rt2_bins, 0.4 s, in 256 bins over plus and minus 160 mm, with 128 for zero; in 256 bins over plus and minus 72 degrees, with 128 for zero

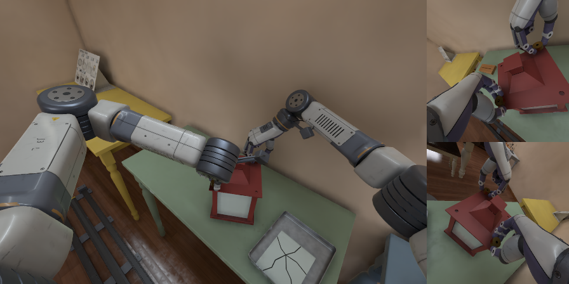R 615 57 971, 0 0 -100, -37 93 0, 16, tips 15 31 124, 23 63 125, 6 62 124, -10 40 65, -22 40 58. L 467 157 970, 0 0 -100, -85 -52 0, 22, tips 15 -27 124, 24 -64 126, 6 -63 125, -10 -40 66, -21 -39 60. Base. Camera 131 31 1412, 73 28 -62, 36 -93 0

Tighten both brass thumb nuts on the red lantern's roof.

0 128 127 127 128 127 59 254 127 124 130 128 128 128 128 129 129 128 128 126 129 128 126 128 128 128 128 128 60 255 131 101 118 126 138 124 127 140 123 128 128 125 129 128 125 128 128 128
